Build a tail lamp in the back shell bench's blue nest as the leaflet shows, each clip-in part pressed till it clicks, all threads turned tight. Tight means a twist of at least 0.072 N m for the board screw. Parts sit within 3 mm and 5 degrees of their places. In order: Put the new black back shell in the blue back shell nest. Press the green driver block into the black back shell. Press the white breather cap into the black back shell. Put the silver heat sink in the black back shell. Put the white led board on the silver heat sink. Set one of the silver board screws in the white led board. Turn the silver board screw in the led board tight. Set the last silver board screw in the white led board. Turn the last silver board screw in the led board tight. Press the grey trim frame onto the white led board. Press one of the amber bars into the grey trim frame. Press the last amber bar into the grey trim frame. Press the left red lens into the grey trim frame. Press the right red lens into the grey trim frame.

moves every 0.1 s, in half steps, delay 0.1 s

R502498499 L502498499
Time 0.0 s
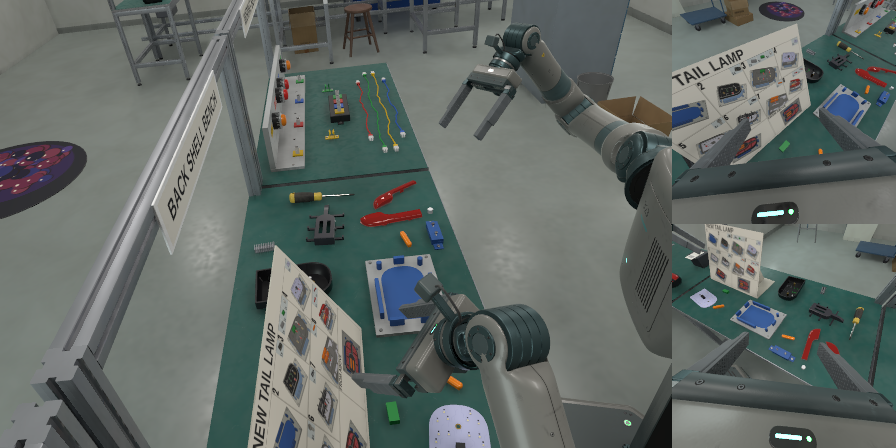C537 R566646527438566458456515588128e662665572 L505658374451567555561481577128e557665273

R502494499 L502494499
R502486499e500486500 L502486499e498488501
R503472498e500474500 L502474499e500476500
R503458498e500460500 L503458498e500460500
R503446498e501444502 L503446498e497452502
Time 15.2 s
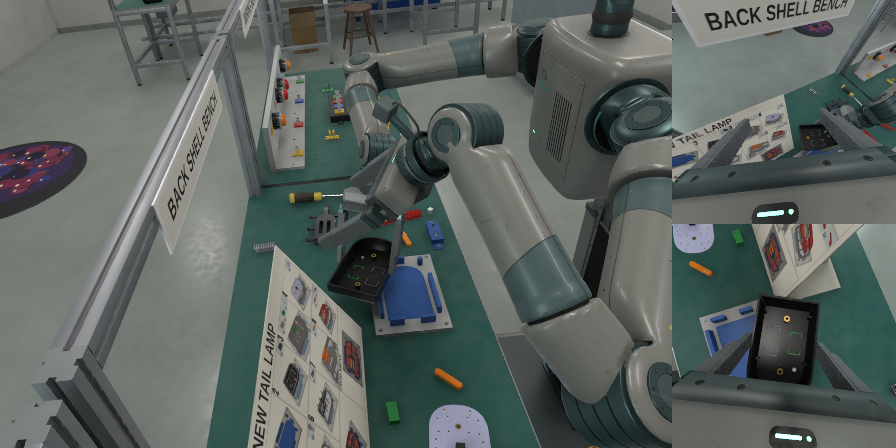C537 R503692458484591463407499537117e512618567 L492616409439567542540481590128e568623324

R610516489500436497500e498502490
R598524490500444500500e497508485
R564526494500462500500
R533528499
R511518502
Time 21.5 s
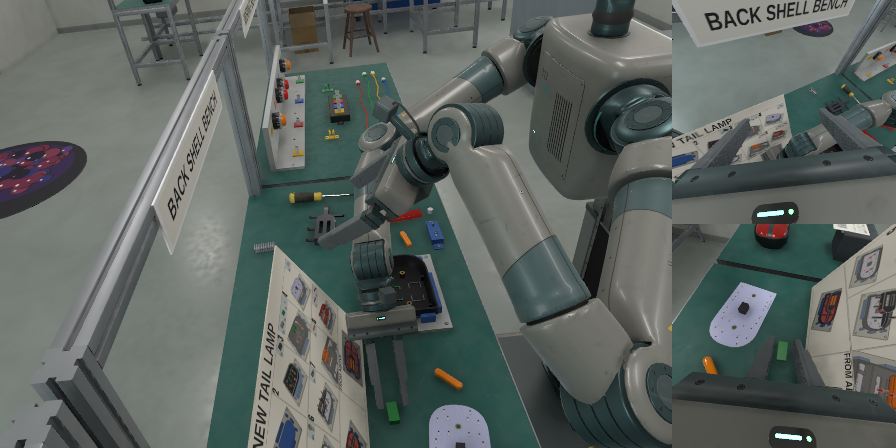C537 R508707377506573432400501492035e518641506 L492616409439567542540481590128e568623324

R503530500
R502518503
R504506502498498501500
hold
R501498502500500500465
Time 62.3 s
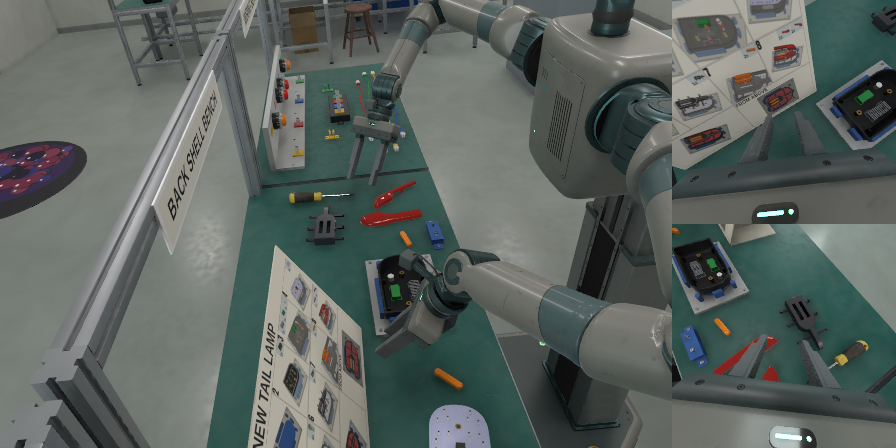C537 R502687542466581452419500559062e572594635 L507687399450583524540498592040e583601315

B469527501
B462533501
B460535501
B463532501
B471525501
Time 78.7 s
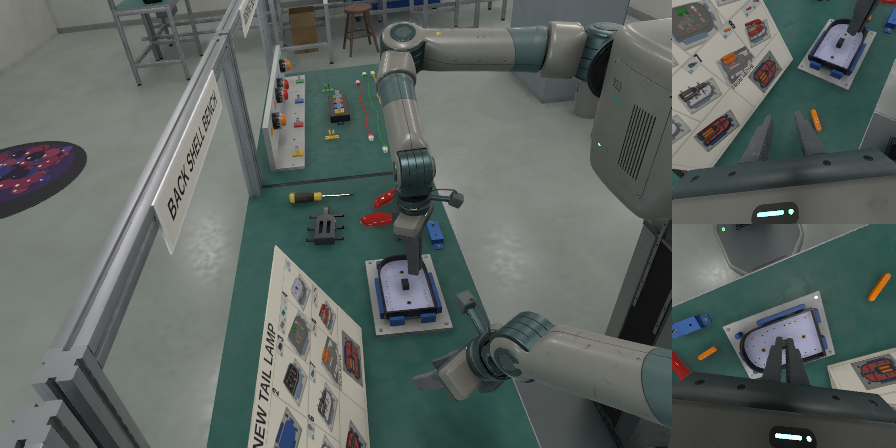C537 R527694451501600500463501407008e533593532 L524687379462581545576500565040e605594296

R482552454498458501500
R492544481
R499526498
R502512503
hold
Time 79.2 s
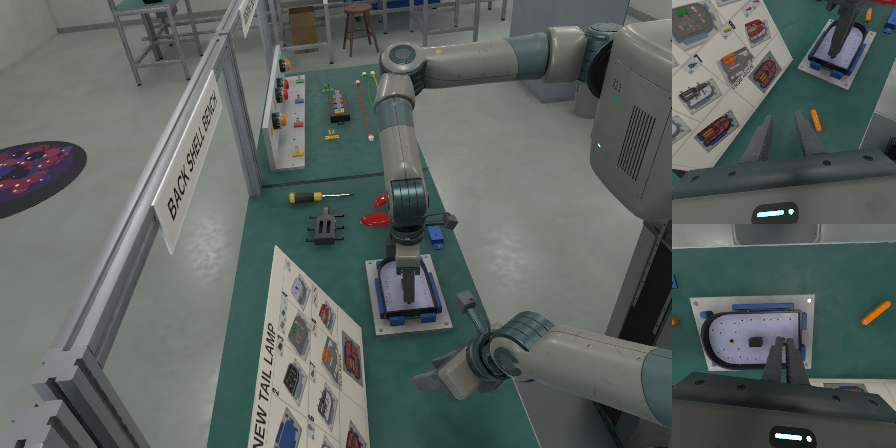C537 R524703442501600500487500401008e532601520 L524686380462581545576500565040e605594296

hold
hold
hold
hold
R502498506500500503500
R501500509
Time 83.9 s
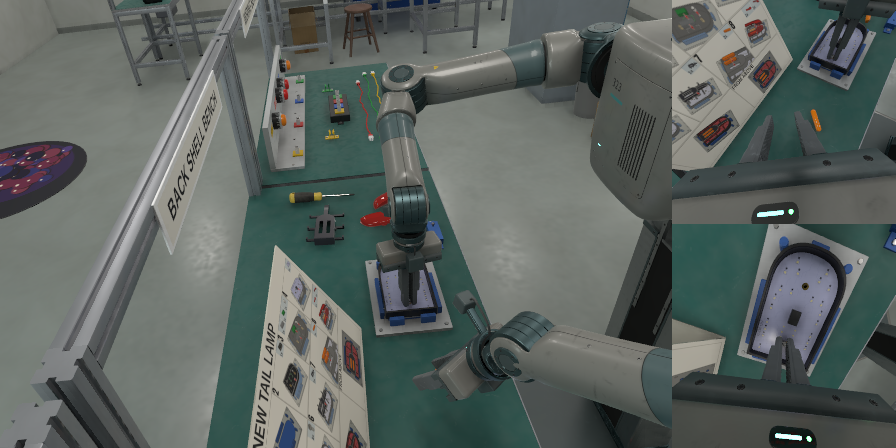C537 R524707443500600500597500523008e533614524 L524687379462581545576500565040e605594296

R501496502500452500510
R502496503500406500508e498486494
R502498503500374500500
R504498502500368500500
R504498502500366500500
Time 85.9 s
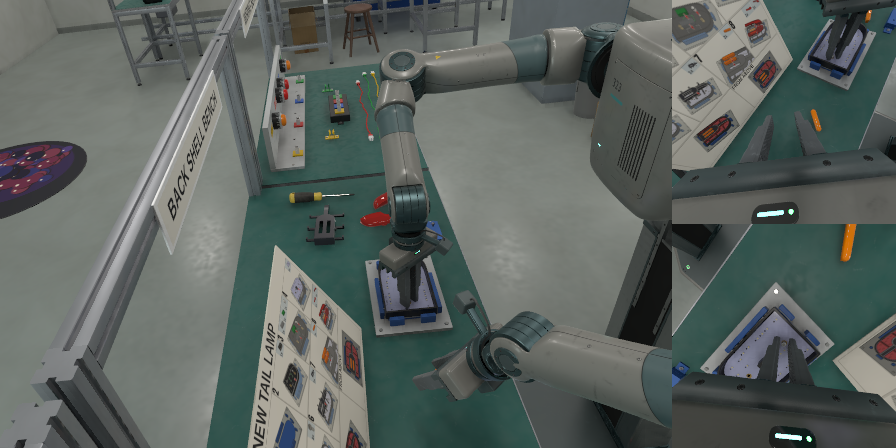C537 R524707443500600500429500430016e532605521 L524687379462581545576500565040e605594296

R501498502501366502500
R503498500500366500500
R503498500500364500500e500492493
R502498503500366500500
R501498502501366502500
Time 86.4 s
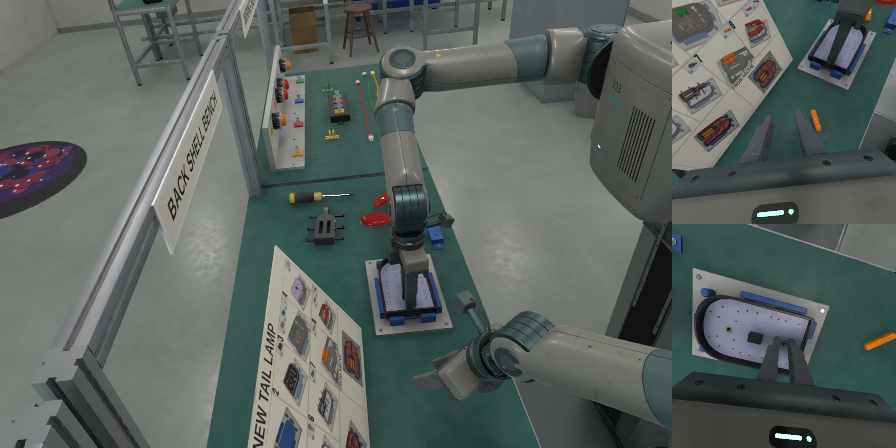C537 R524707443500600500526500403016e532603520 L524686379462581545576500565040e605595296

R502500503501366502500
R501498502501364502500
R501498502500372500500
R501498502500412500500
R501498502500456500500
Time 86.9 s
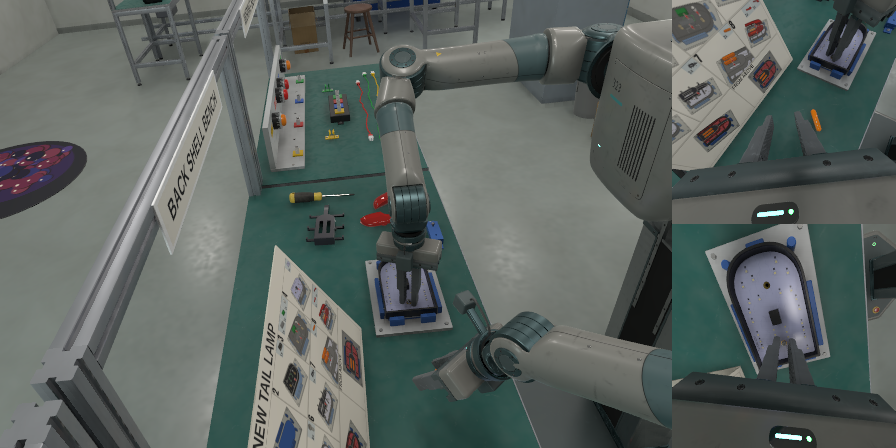C537 R524707443500600500596500470016e531602519 L524687379462581545576500565040e605595296

hold
hold
hold
R502498503500548500484e500498493
R502498503500594500500
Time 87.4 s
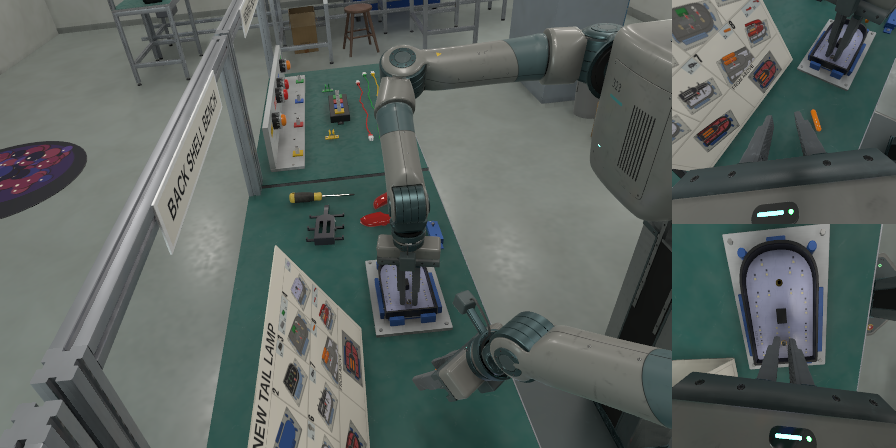C537 R524707443500600500598500480013e531602519 L524687379462581545576500565040e605595296

R502498503500626500500
R503498500498632501500
R501498502498634501500
R501498502500634500500e500504500
R502498503499636498500
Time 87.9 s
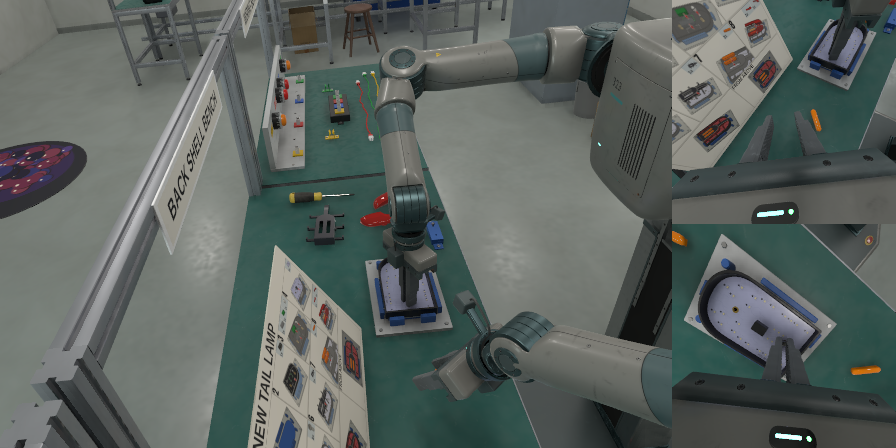C537 R524707443499600500540500408008e532603520 L524687379462581545576500565040e605594296

R504498502498636501500
R503498500498636501500
R503498500498634501500
R501498502497634500500e501508504
R501498502497634500500
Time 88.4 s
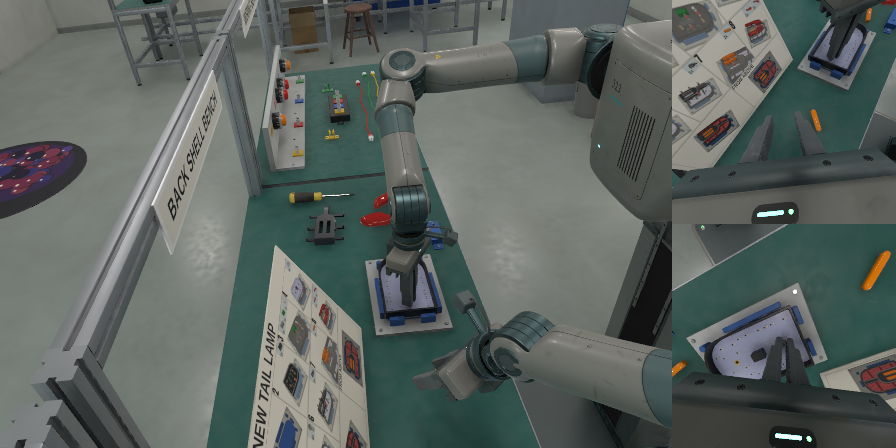C537 R524707443499600500440500420008e532604520 L524687379462581545576500565040e605595296

R501498502498636501500
R501498502498636501500
R501498502498634501500e501508504
R502498503498634501500
R501498502498634501500
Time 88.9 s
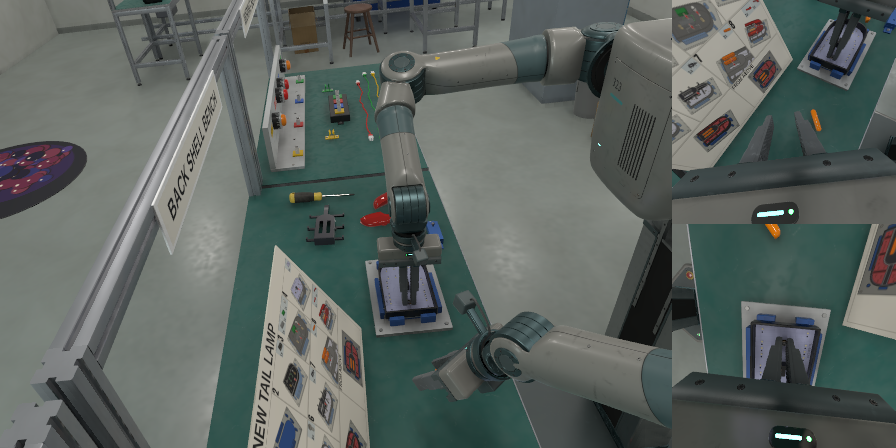C537 R524707443500600500401500511008e532606521 L524687379462581545576500565040e605594296

R501498502500636500500e500510497
R501498502500636500500
R501498502498636501500
R502498503498634501500
R502496503498634501500e501510504
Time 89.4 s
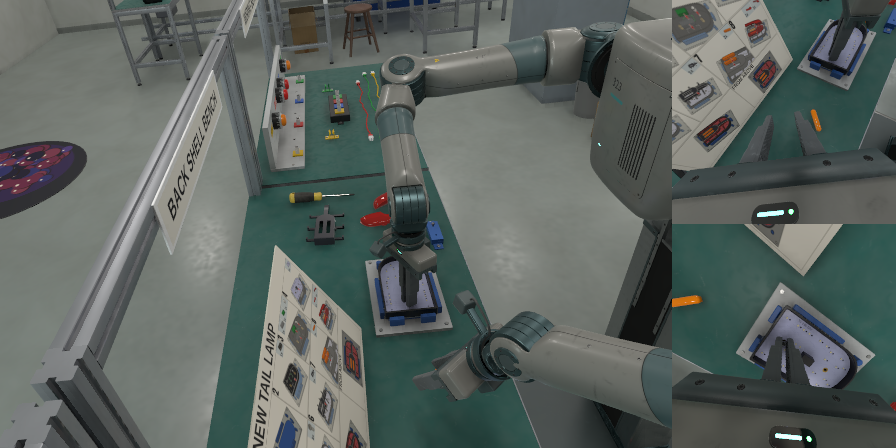C537 R524707443500600500461500592008e532608522 L524687379462581545576500565040e605594296

R501498502500634500500
R501498502500636500500
R501498502500636500500
R501498502498636501500e501510502
R501498502498634501500
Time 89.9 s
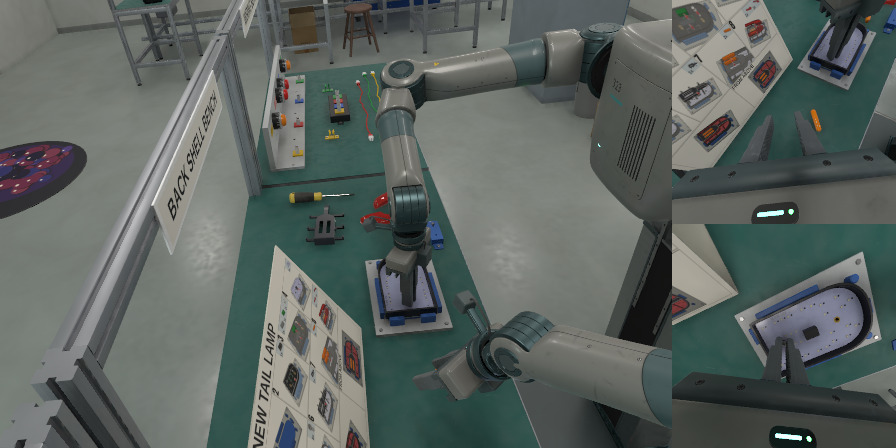C537 R524707443500600500560500580008e532611523 L524687379462581545576500565040e605595296

R501498502498626501500
R501498502498588501500
R501498502500544500500
R501498502500514500500
hold
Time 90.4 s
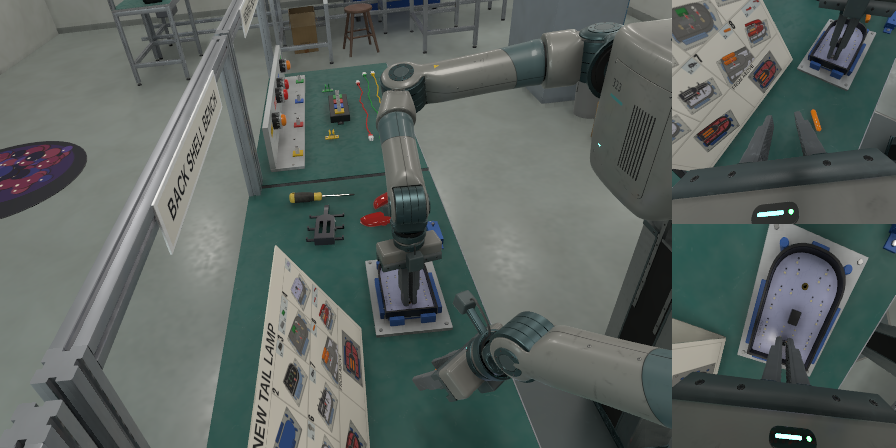C537 R524707443500600500597500522008e532613523 L524687379462581545576500565040e605594296

hold
R501496502498454501510
R501496502500406500508
R502498503500374500500
R504498502500366500500e498484494
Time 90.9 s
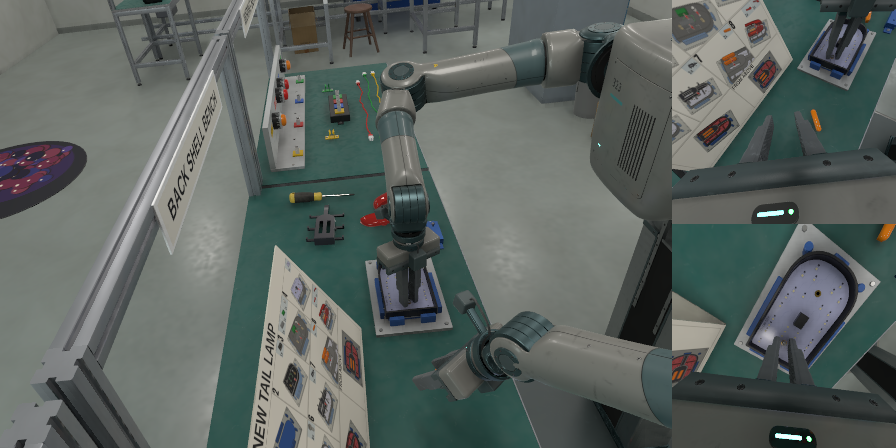C537 R523707443500600500584500554016e532612523 L524687379462581545576500565040e605594296

R504498502500366500500
R501498502501366502500
R503498500500366500500
R501498502500364500500e499490491
R502498503500364500500
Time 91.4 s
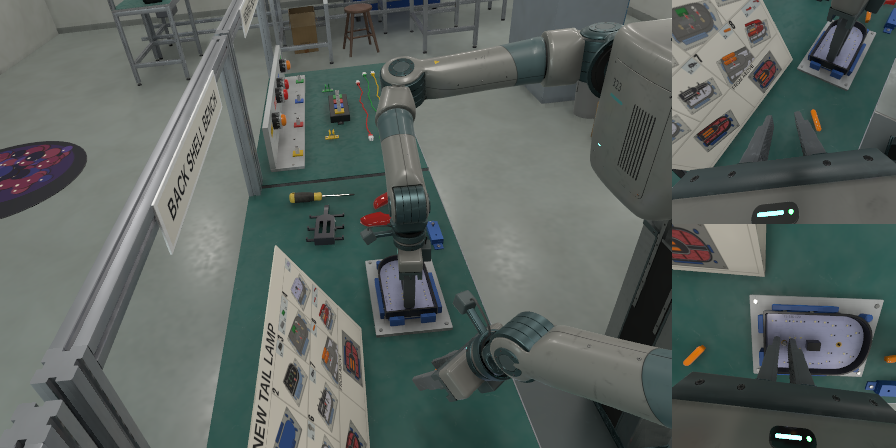C537 R524707443500600500496500600016e532609522 L524687379462581545576500565040e605594296

R502498503500366500500
R502498503500366500500
R501498502500366500500e499490496
R501498502500364500500
R501498502500364500500
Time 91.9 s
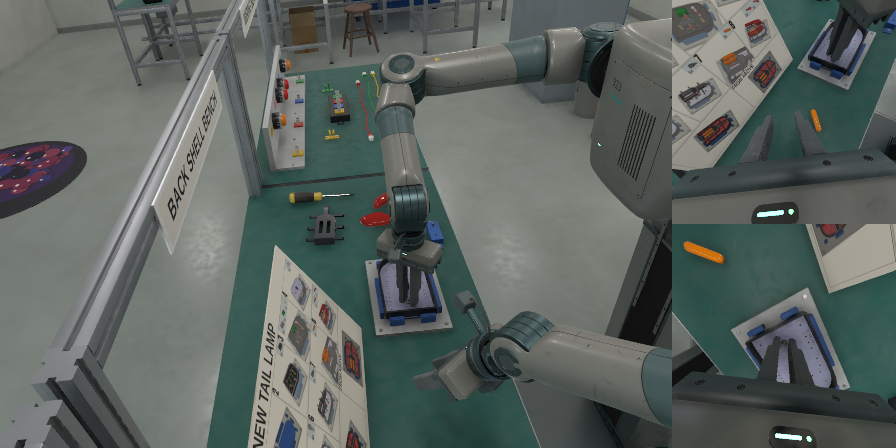C537 R524707443500600500411500546016e532607521 L524687379462581545576500565040e605594296

R503498500500366500500
R501498502500366500500e499490496
R502498503500366500500
R502498503501364502500
R504498502501364502500
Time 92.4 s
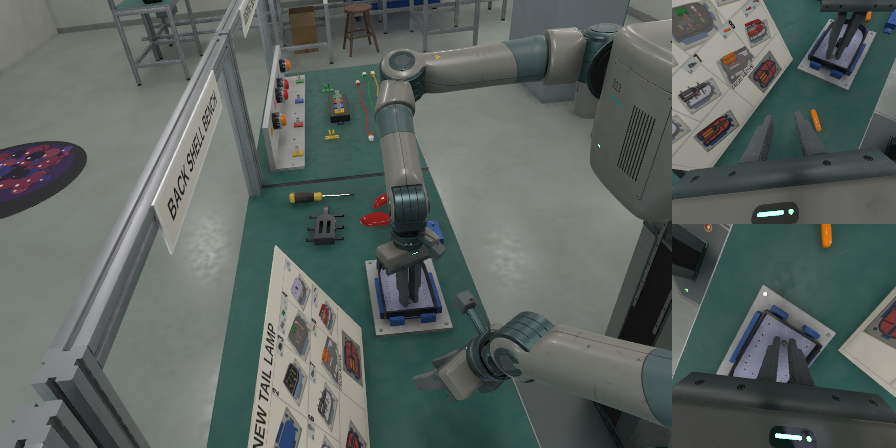C537 R524707443500600500416500446016e532604521 L524687379462581545576500565040e605595296

R503498500500364500500
R501498502500366500500e500496493
R501498502500366500500
R501498502500366500500
R504500502501366502500
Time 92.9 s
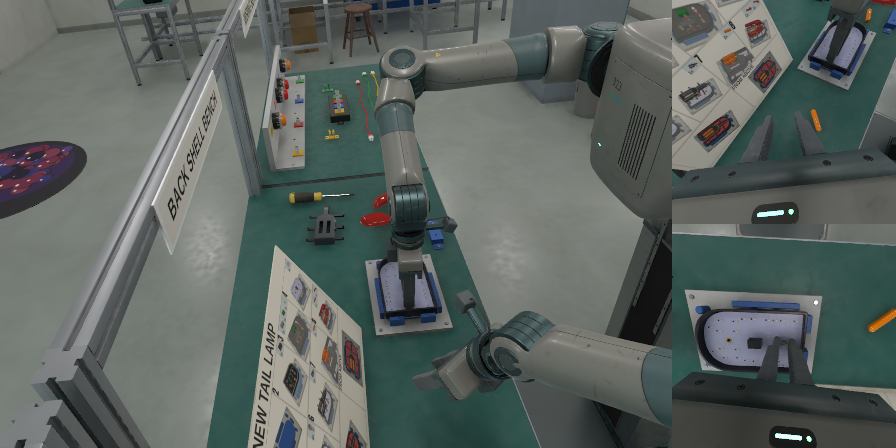C537 R524707443499600500504500400016e532603520 L524687379462581545576500565040e605594296

R504498502501366502500
R502498503501364502500e499492488
R501498502503364500500
R501498502502372499500
R501496502500412500500
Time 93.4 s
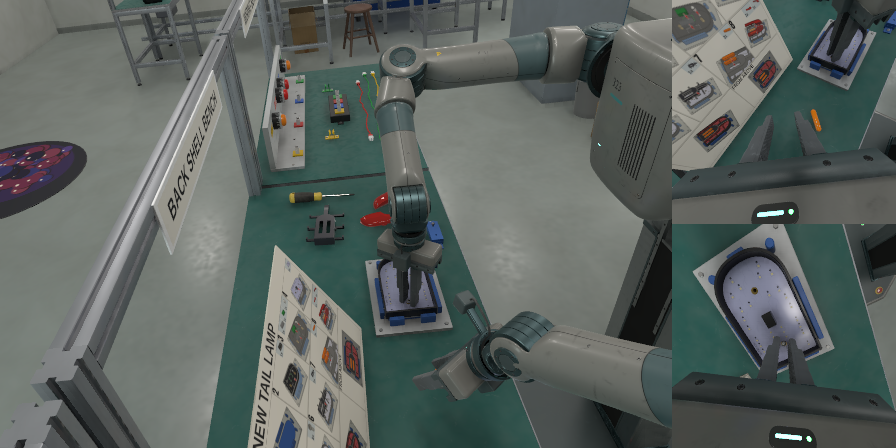C537 R524707443499600500589501454016e531602519 L524687379462581545576500565040e605594296

R501498502500456500500
hold
R501498502
hold
R502498503498508501484
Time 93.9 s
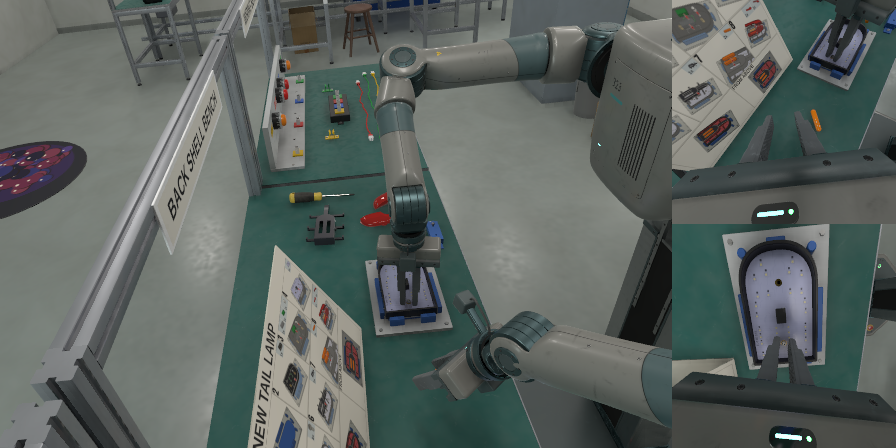C537 R524707443500600500598500482016e531601519 L524687379462581545576500565040e605594296

R502498503498548501500
R502498503498590501500
R501498502500622500500e500504500
R501498502500632500500
R501498502500634500500
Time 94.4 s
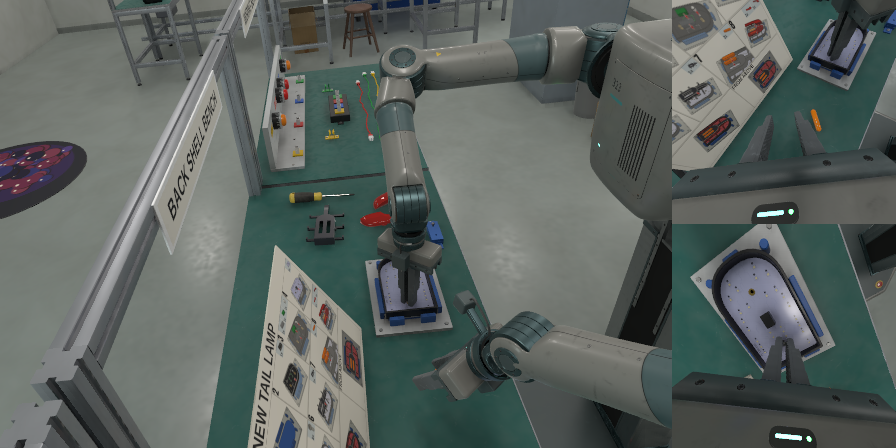C537 R524707443499600500574501432008e531602519 L524687379462581545576500565040e605594296

R503498500499634498500
R502498503497634500500e500504500
R502498503498636501500
R502498503498636501500
R504498502498634501500
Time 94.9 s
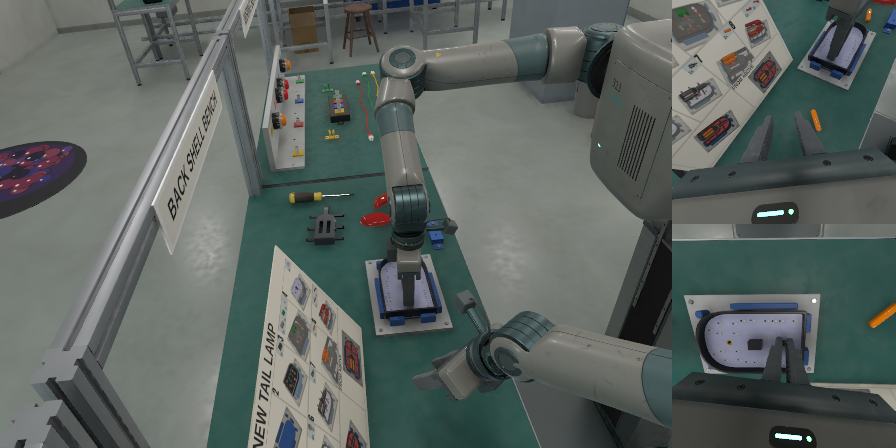C537 R524707443499600500478500402008e532602520 L524686379462581545576500565040e605594296

R503498500497634500500
R503498500497634500500
R501498502497636500500e500506500
R501498502498636501500
R501498502500634500500
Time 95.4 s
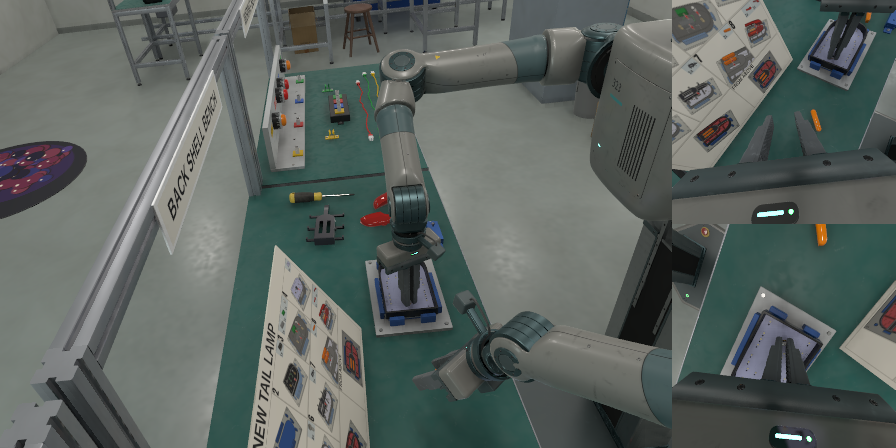C537 R524707443500600500405500470008e532605521 L524687379462581545576500565040e605594296

R501498502500634500500
R502498503500634500500
R501498502498636501500
R501496502498636501500
R501496502498636501500e501512502
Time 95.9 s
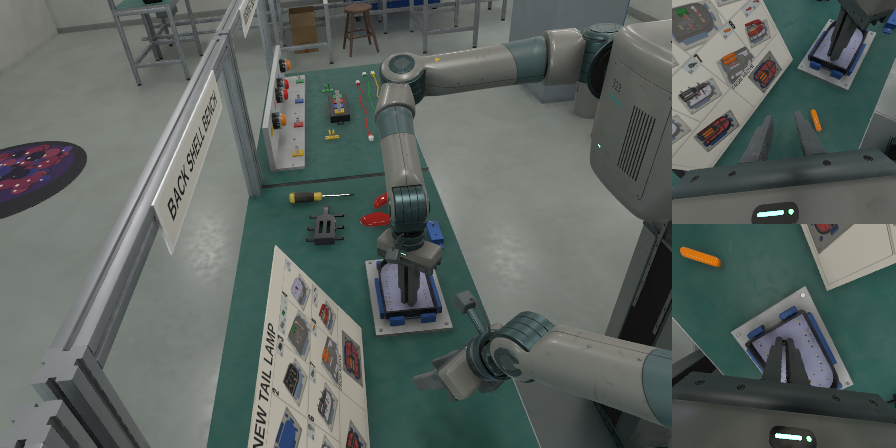C537 R524707443500600500426500568008e532607521 L524687379462581545576500565040e605595296

R501498502498634501500
R501498502500634500500
R501498502500634500500e500510497
R501498502500636500500
R502498503498636501500
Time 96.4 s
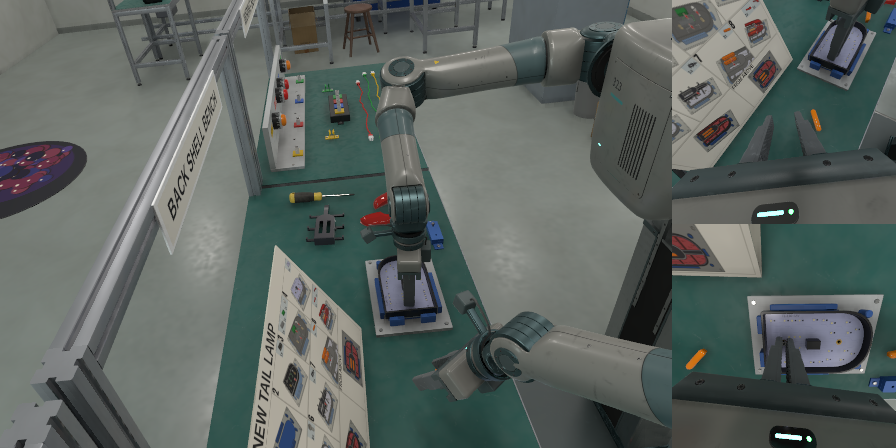C537 R524707443500600500522500598008e532609522 L524687379462581545576500565040e605594296

R502498503498634501500
R501498502498634501500e501512502
R501498502500628500500
R501498502500588500500
R501498502500544500500
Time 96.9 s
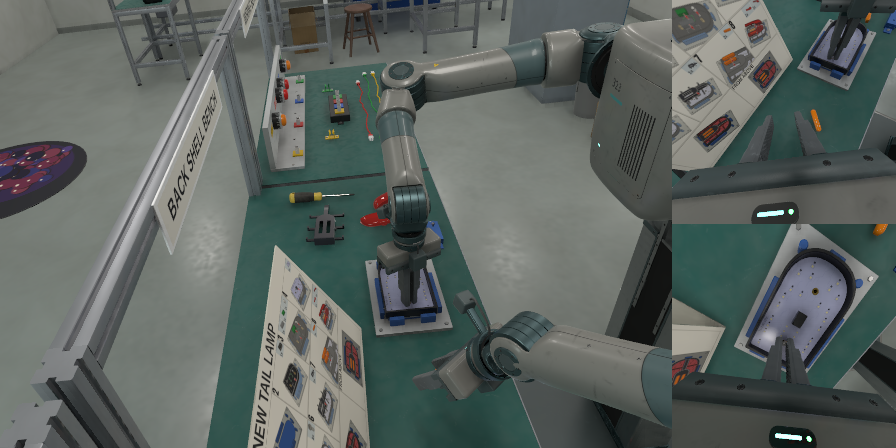C537 R524707443499600500594501533008e532612523 L524687379462581545576500565040e605594296

hold
hold
hold
R501496502500454500510
R501496502500406500508
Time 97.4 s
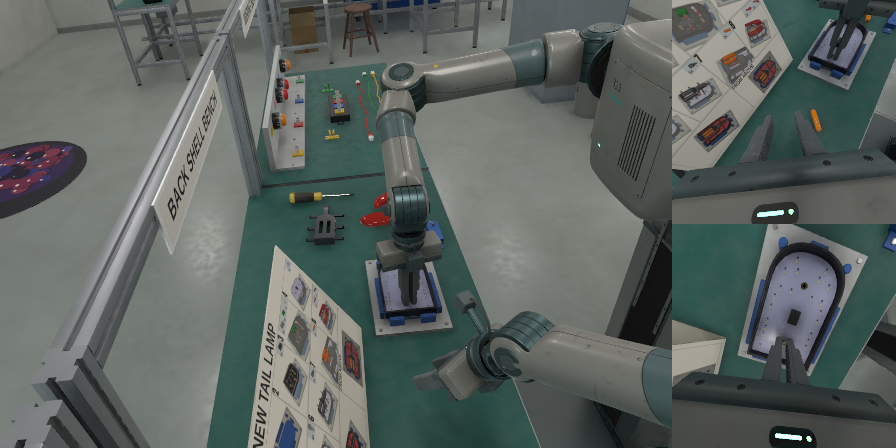C537 R524707443500600500597500523008e532612523 L524687379462581545576500565040e605594296

R501496502500374500500
R504498502500368500500e498484494
R504498502500366500500
R502498503501366502500
R501498502500364500500
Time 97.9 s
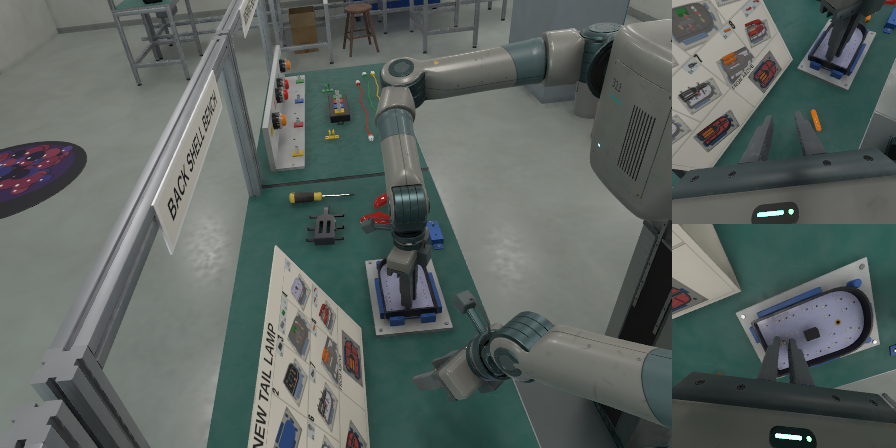C537 R524707443500600500537500593016e532610523 L524687379462581545576500565040e605594296

R502500503500364500500e499492496
R502498503500366500500
R501498502500366500500
R501498502500366500500e499488496
R501498502500364500500
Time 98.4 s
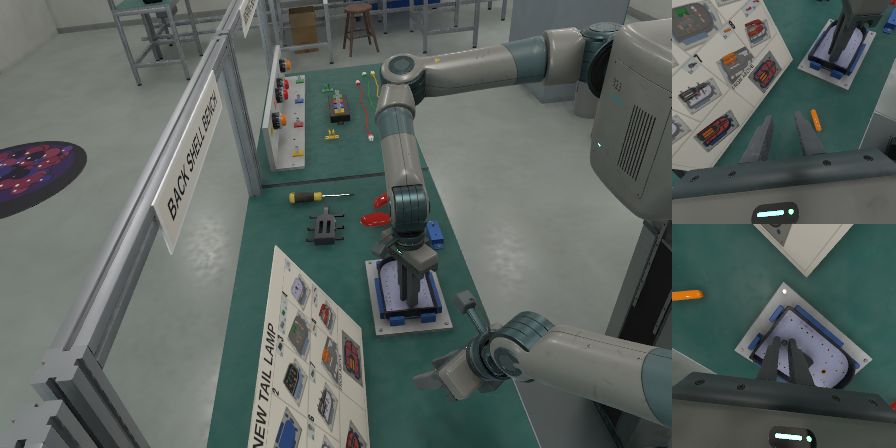C537 R524707443500600500438500578016e532607522 L524687379462581545576500565040e605594296

R502498503500364500500
R504498502500366500500
R503498500500366500500
R501498502500366500500e499492496
R501498502500364500500
